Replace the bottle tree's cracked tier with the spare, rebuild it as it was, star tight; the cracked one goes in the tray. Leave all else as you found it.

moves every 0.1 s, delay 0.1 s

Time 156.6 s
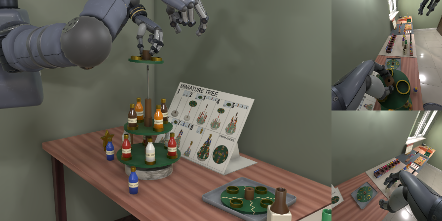C515 R513521520519590538590500456042t514518624i524575625m506576625r490540566l478539560e460522448 L484547618486591460406501534020t516473624i524437626m506439625r490457556l478458551e419561674

hold
hold
hold
hold
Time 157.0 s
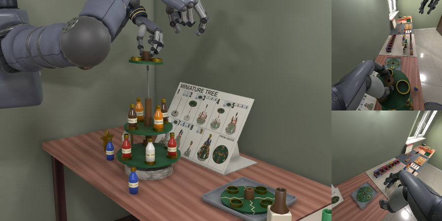C515 R512521520519590539590500456042t514518624i524575625m506576625r490540566l478539560e460522448 L483548619486591460406501535020t516473624i524437626m506439625r490457556l478458551e418561675

L500500500502500498500
L500501499505500495500
L500502499506500494500
hold
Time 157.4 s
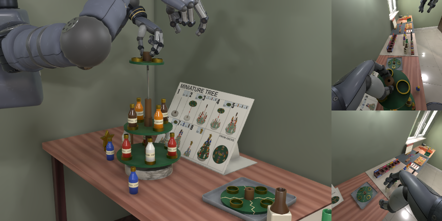C515 R512521520519590538590500456042t514518624i524575625m506576625r490540566l478539560e460522448 L484548619489592464406503535020t516473624i524437626m506439625r490457556l478458551e418561675

L500502500
L501503500
L500504500
L500504500
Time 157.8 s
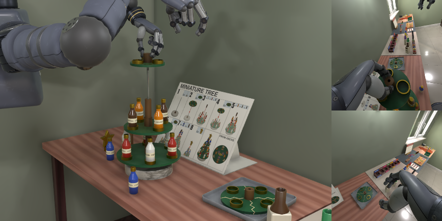C515 R512521520519590538590500456042t514518624i524575625m506576625r490540566l478539560e460522448 L484550619492594466406504535020t516473624i524437626m506439625r490457556l478458551e418562675

L499505500t502478493m499507497
L499505500
L500505500
L500505500
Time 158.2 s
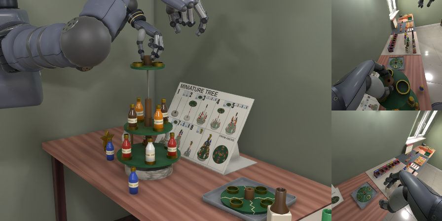C515 R512521520519590539590500456042t514518624i524575625m506576625r490540566l478539560e460522448 L484552619492594466406504535020t515473624i524437626m506439625r490457556l478458551e417563675

L500505500
L500505500
L500505500
L499505500
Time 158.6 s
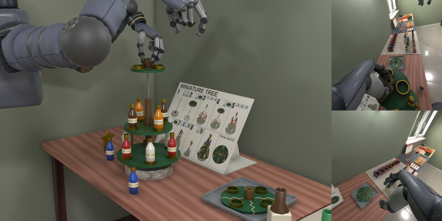C515 R512521520519590538590500456042t514518624i524575625m506576625r490540566l478539560e460522448 L484554619492594466406504535020t515473624i524437626m506439625r490457556l478458551e416564675

L499504500
hold
hold
hold
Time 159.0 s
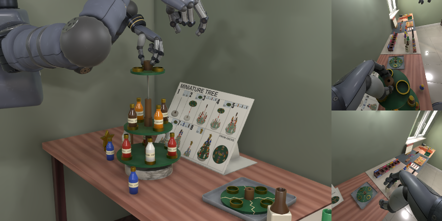C515 R512521520519590538590500456042t514518624i524575625m506576625r490540566l478539560e460522448 L484556619492594466406504535020t515473624i524437626m506439625r490457556l478458551e415565675

L500507500
L500516501
L500530501
L500540500
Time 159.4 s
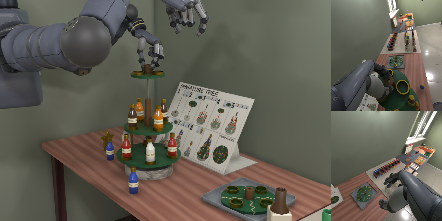C515 R512521520519590539590500456042t514518624i524575625m506576625r490540566l478539560e460522448 L484561619492594466406504535020t515473624i524437626m506439625r490457556l478458551e413567676

L499543500
L499538500
L500526500
L500514500
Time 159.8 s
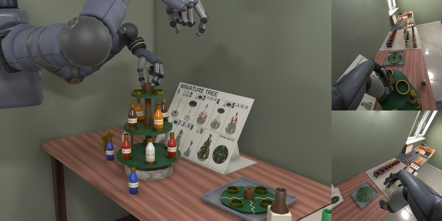C515 R512521520519590538590500456042t514518624i524575625m506576626r490540566l478539560e460522448 L484578619492594466406504535020t515473624i524437626m505439625r490457556l478458551e406576675

L500505500
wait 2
Lt502483495i498512496m500505498
Lt501494499i499504499m500502499
L500498500t500501500i500499500m500499500
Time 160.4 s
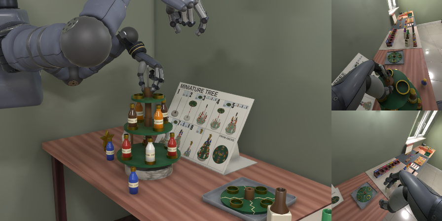C515 R512521520519590538590500456042t514518624i524575625m506576625r490540566l478539560e460522448 L484580619492594466406504535020t515473624i524437626m505439625r490457556l478458551e404578675

L500496500t500502500i500498500m500498500
L499490500t500503500i500497500m500496500
L499484503t500504500i500496500m500495500
L500485518501502499500t500508500i500489499m500489500r500500503l500502504
